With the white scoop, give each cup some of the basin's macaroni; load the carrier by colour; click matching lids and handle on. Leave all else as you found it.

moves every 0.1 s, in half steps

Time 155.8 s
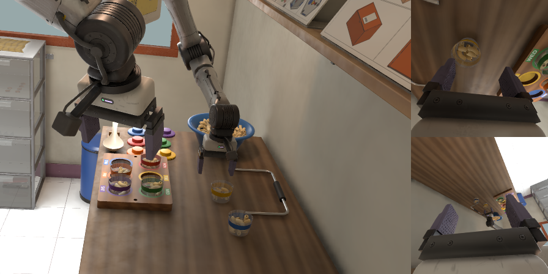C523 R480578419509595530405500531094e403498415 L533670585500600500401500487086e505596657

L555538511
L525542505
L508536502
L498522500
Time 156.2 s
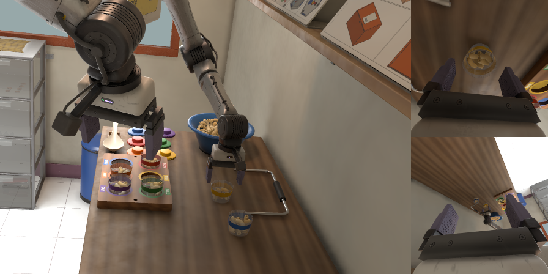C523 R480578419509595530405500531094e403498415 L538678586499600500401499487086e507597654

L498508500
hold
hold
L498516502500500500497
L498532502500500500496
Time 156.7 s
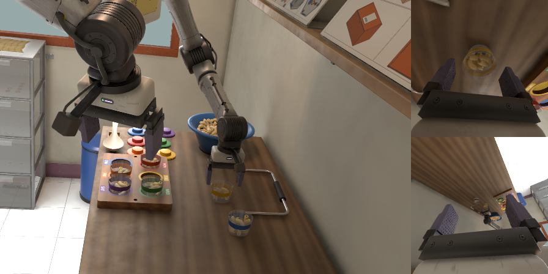C523 R480578419509595530405500531094e403498415 L538680587500600500401500487086e506598653

L498536502
L500530500
L502516500
L500504500500500500497
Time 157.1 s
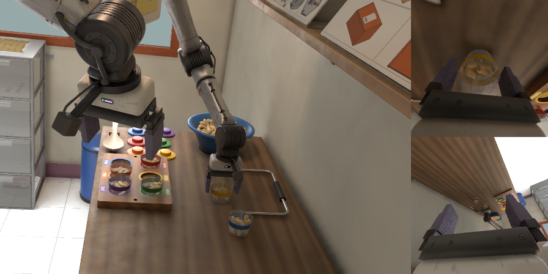C523 R480578419509595530405500531094e403498415 L538686587500600500401499487082e506599650

hold
L500500500500500500497
hold
L500500500500500500497
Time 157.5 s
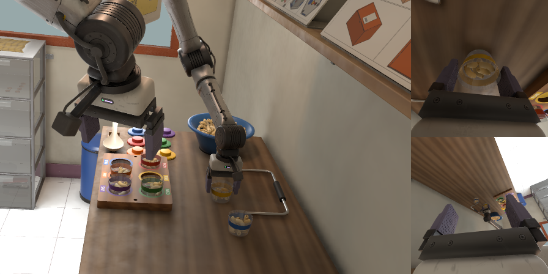C523 R480578419509595530405500531094e403498415 L538686587500600500401499487076e506599650

hold
L500500500500500498497
hold
L500500500500500500497
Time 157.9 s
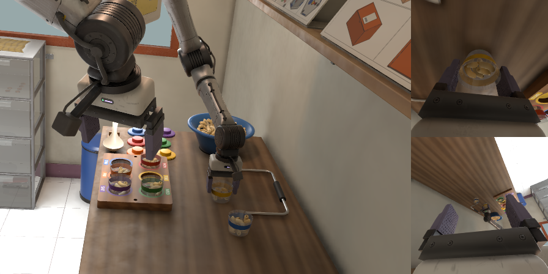C523 R480578419509595530405500531094e403498415 L538686587500600500401500487070e506600650

hold
hold
hold
L500480500500500500497
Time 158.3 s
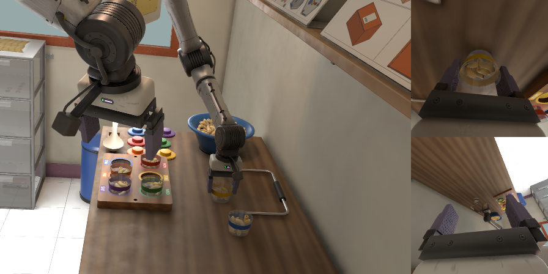C523 R480578419509595530405500531094e403498415 L538685587500600500401500487068e506599650

L500456500500500500496
L500432502500500500508
L491420502
L466422505
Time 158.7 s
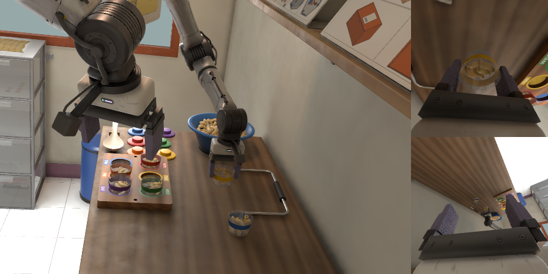C523 R480578419509595530405500531094e403498415 L537670587501600500401500487067e507596656

L437438509
L411464514
L398488518
L394500517
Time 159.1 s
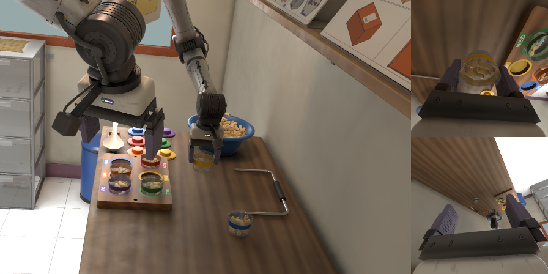C523 R480578419509595530405500531094e403498415 L518664590500600500401500487068e499593665

L394502517
L394502517
L394502517
L396502517
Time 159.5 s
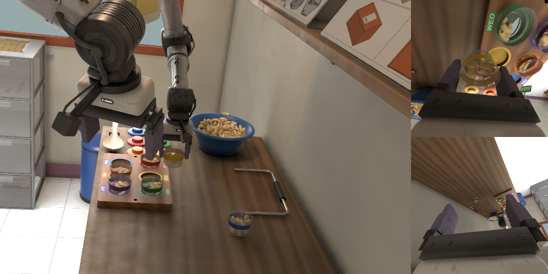C523 R480578419509595530405500531094e403498415 L495664594500600500401500487068e488592670

L405508517
L430530512e469502504
L462552506
L485554501
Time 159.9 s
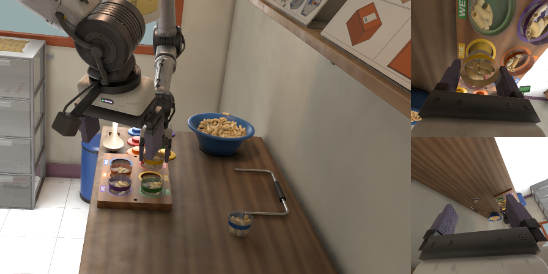C523 R480578419509595530405500531094e403498415 L482672596500600500401500487068e480592671

L494542501
L500522500
hold
hold
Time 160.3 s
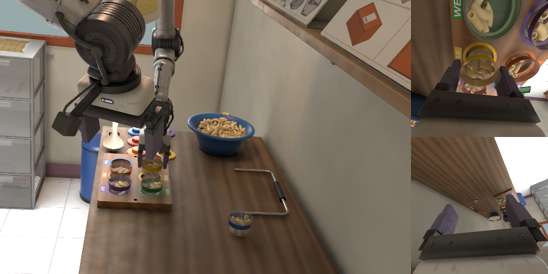C523 R480578419509595530405500531094e403498415 L482676596500600500401500487068e479594670

hold
L500514502
L500528502
L498532502
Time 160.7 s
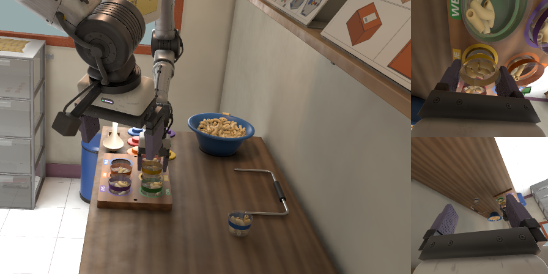C523 R480578419509595530405500531094e403498415 L482680596500600500401500487068e479595669

L498526500500500500511
L500514500
L500504500
hold
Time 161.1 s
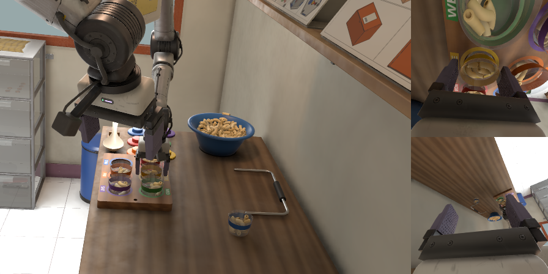C523 R480578419509595530405500531094e403498415 L482682596500600500401500488079e479596667

hold
hold
hold
hold
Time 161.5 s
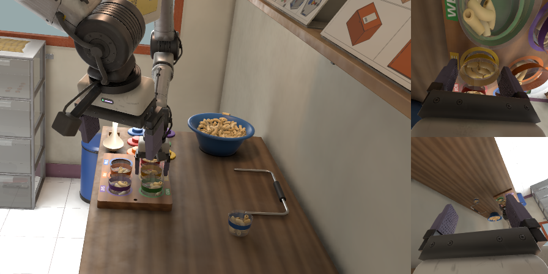C523 R480578419509595530405500531094e403498415 L482682596500600500401500487079e479596667

L500482500
L502462498
L514444491
L529440479500500500508
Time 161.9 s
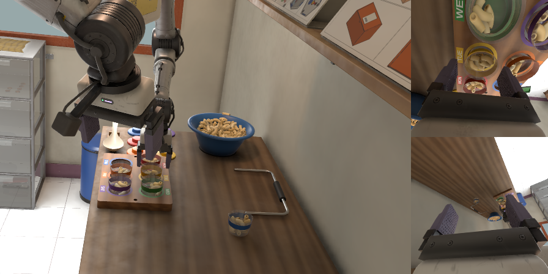C523 R480578419509595530405500531094e403498415 L483675596500600500401500487079e480594670

L551460460
L571486445
L580498437
L582498437
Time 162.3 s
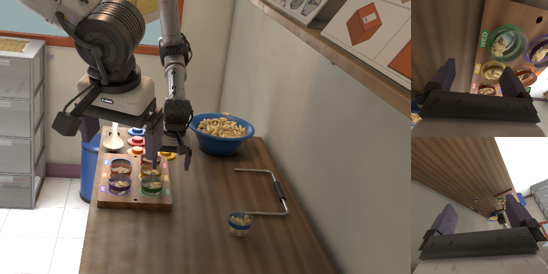C523 R480578419509595530405500531094e403498415 L498670583500600500401500487087e487598662

L582498439
L582498437
L580498437
L580498437e552512435
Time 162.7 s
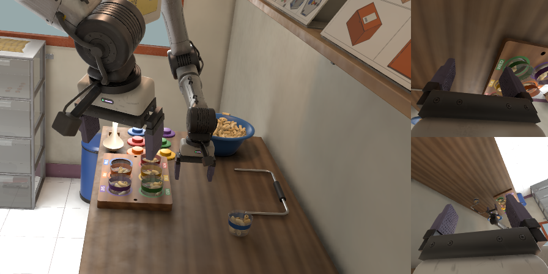C523 R480578419509595530405500531094e403498415 L516669570500600500401500488087e497603649

L580498439
L582498439
L580498439
L580498437
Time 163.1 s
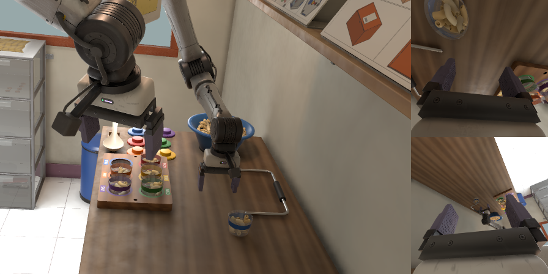C523 R480578419509595530405500531094e403498415 L534669556500600500401500487087e507605634

L580498439
L578502440
L561520453
L541538468
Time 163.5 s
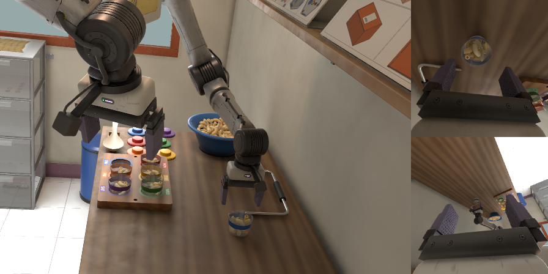C523 R480578419509595530405500531094e403498415 L549672545500600500401500487087e516604618

L517544485
L505536497
L500522502
hold
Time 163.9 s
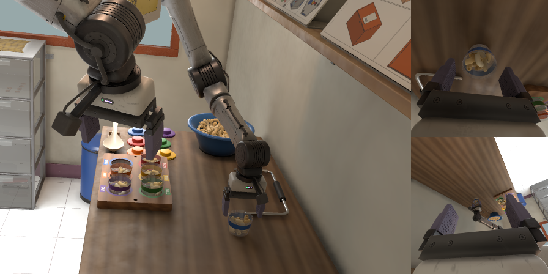C523 R480578419509595530405500531094e403498415 L550678544500600500401500488087e516604613

hold
hold
L500516502500500500497
L498532502500500500496
L498536502
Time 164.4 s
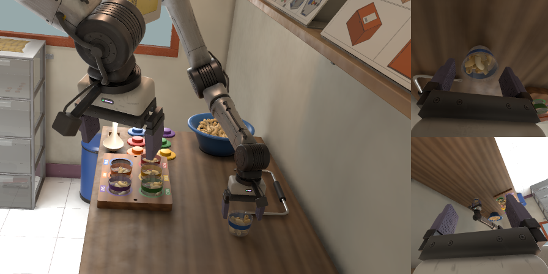C523 R480578419509595530405500531094e403498415 L550682544500600500401500487087e515604611

L500530500
L500518500500500500497
hold
L500500502500500500497
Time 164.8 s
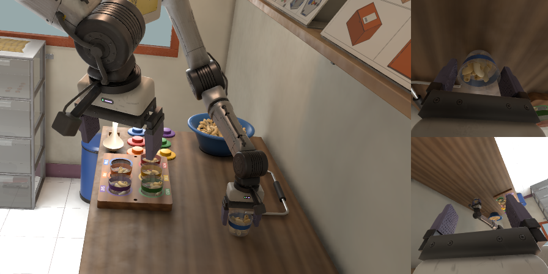C523 R480578419509595530405500531094e403498415 L550686544500600500401500488080e515605609

hold
L500500500500500500497
hold
L500500500500500500497
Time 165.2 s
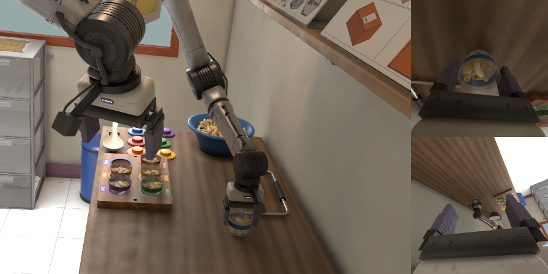C523 R480578419509595530405500531094e403498415 L550686544500600500401500488074e515605609

hold
L500500500500500500497
hold
L500500500500500500497
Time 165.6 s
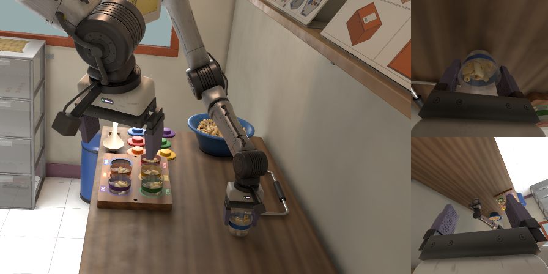C523 R480578419509595530405500531094e403498415 L550686544500600500401500488069e515605609

hold
hold
hold
hold
L500480500
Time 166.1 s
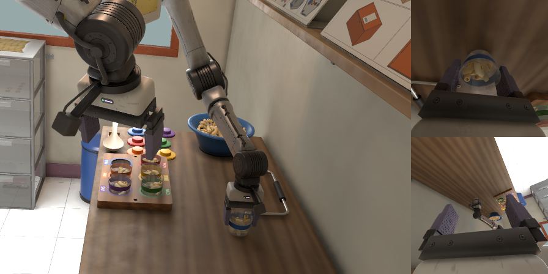C523 R480578419509595530405500531094e403498415 L550686544500600500401500488068e515605609

L500456500
L500430502
L493416505
L471422523
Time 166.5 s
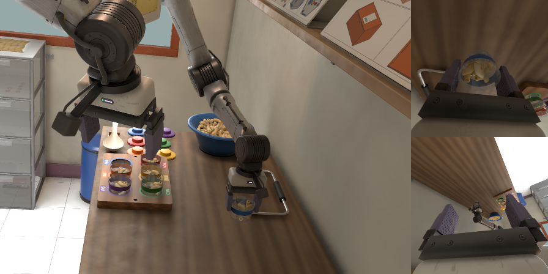C523 R480578419509595530405500531094e403498415 L550675544500600500401500487068e516604616

L447440540
L425466556
L416488562e461502578
L411500565e458500577
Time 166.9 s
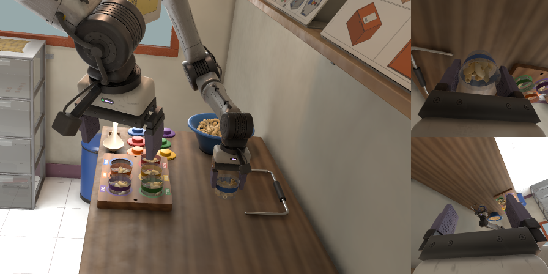C523 R480578419509595530405500531094e403498415 L535663555500600500401500487068e510604632

L411502565e452496576
L411502565e451492571
L411502563
L413502564
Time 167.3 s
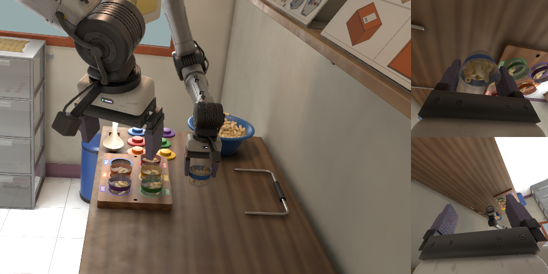C523 R480578419509595530405500531094e403498415 L516664569500600500401500488068e500602648

L413502566
L413500566
L413500566
L413500564
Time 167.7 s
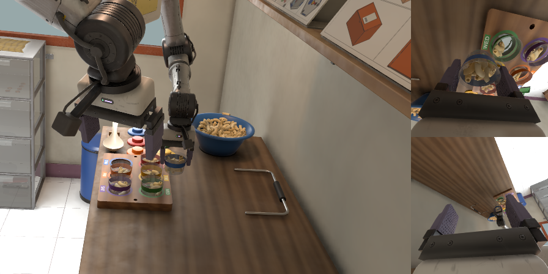C523 R480578419509595530405500531094e403498415 L497664584500600500401500488068e489597663

L413500564
L413500564
L413502564
L413502564
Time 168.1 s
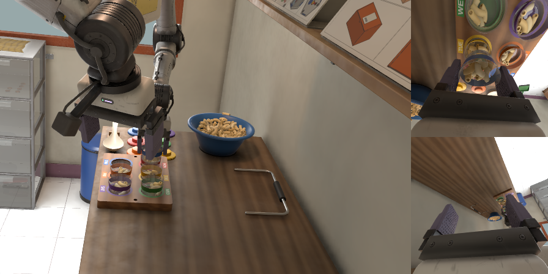C523 R480578419509595530405500531094e403498415 L478664598500600500401500488068e479589675

L413500564
L413500564
L420508561e473464531
L442530545
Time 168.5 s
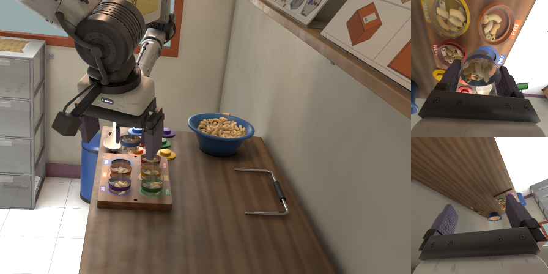C523 R480578419509595530405500531094e403498415 L460664611500600500401500488068e471581683

L468552526
L486554509
L496542501
L500524500
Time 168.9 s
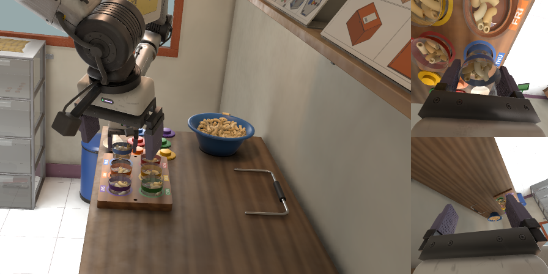C523 R480578419509595530405500531094e403498415 L455675615500600500401500488068e468583681

hold
hold
hold
hold
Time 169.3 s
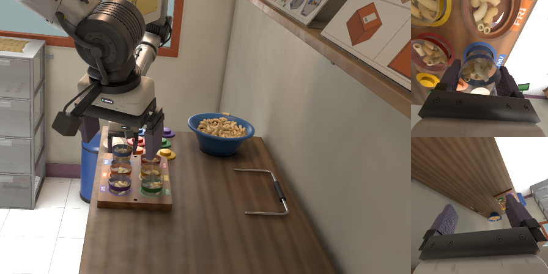C523 R480578419509595530405500531094e403498415 L455676615500600500401500488068e468583681

L500514500
L500528500
L500532500
L500526500500500500511
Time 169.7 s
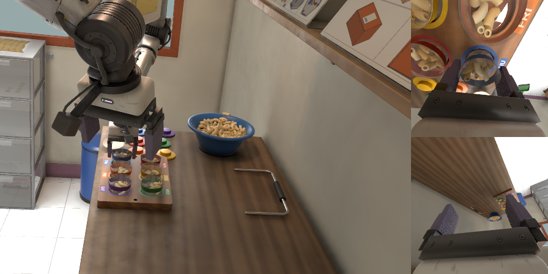C523 R480578419509595530405500531094e403498415 L455680615500600500401500488068e468585679

L500514500
L498504500
hold
hold
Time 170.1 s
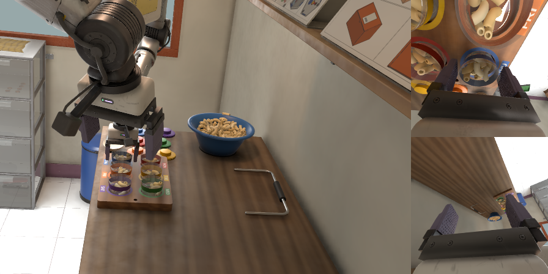C523 R480578419509595530405500531094e403498415 L455682615500600500401500488079e467586678

L500500500
hold
hold
L500480500
L502460502
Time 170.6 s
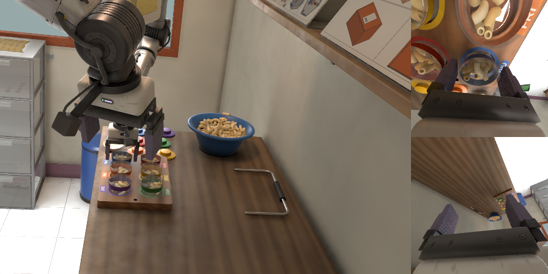C523 R480578419509595530405500531094e403498415 L455681615500600500401500488079e467585679

L504444519
L510440539500500500497
L518458569
L524482593
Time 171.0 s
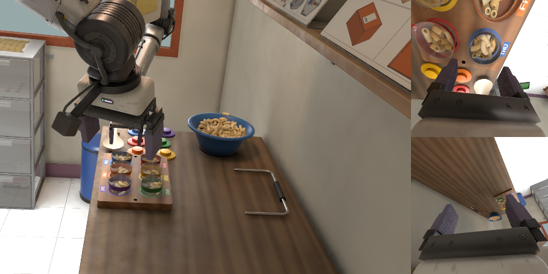C523 R480578419509595530405500531094e403498415 L457670623500600500401500488079e471575687

L528494602
L528498600
L524512593500500500497
L519528577
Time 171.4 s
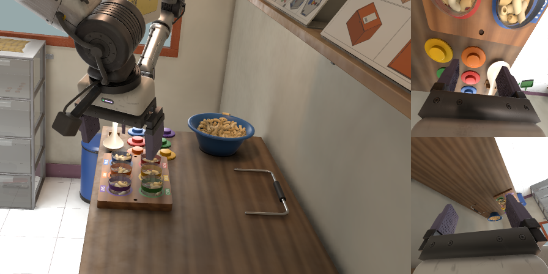C523 R480578419509595530405500531094e403498415 L463670645500600500401500488073e477561695

L513548546500500500497e507510495
L507562518e497536483
L502558502500500500497e492540480
L498542500
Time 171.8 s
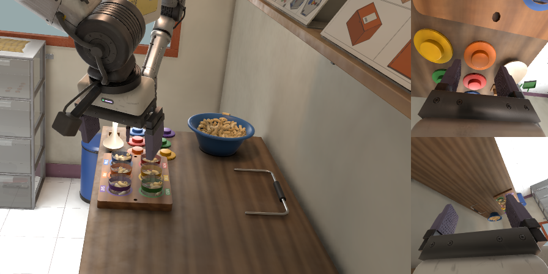C523 R480578419509595530405500531094e403498415 L464681651500600499401500488067e477566693

L500522502502500500497
hold
L500500500500500500497
hold
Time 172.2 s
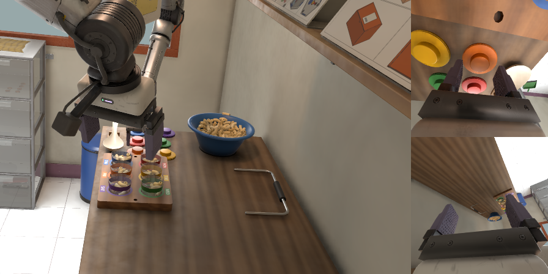C523 R480578419509595530405500531094e403498415 L464684651500600500401500488061e477568692

L500502500500500500497
L498512498
L498526498500500500497
L498530498
